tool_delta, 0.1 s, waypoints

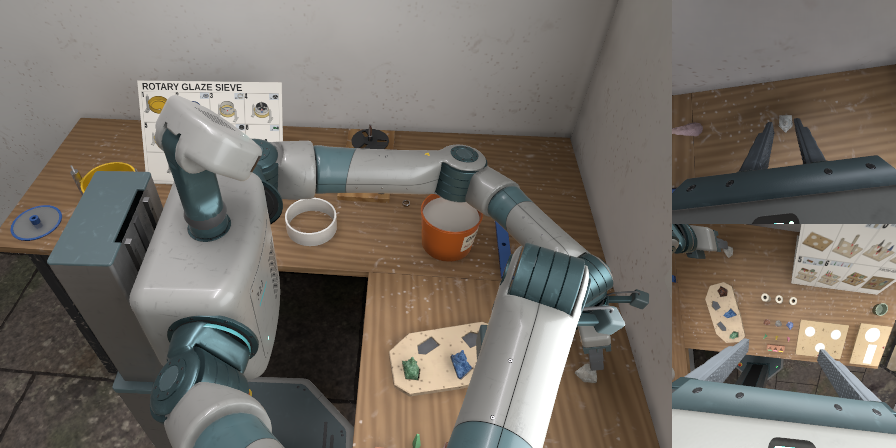R 190 698 327, 0 100 0, -14 0 -99, 128. L 493 1009 574, 34 94 -3, -10 0 -100, 38. Base. Camera 1096, -3 72 69, 100 3 0

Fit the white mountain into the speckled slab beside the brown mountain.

R500499500500500500500 L491501539500499500494 B500500500
